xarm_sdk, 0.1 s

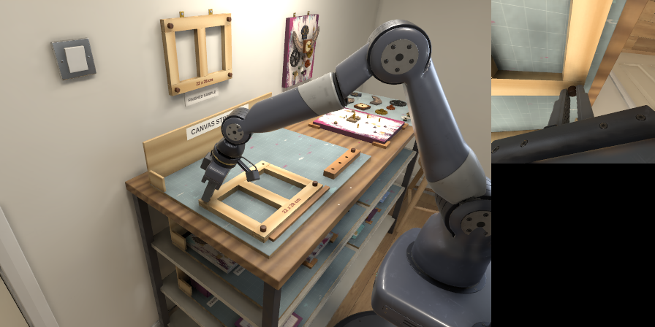R 593 252 46, 35 18 -92, -43 90 1, 13. Base. Camera 80 702 535, 56 -66 -50, -76 -65 1
arm.set_servo_cartesian([592.7, 252.0, 46.3, 179.3, 23.1, -154.6])
arm.set_gripper_position(103)
base.move(0.0, 0.0, 0.0)

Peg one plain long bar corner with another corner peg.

arm.set_servo_cartesian([592.3, 251.9, 44.4, 179.3, 23.0, -154.6])
arm.set_gripper_position(218)
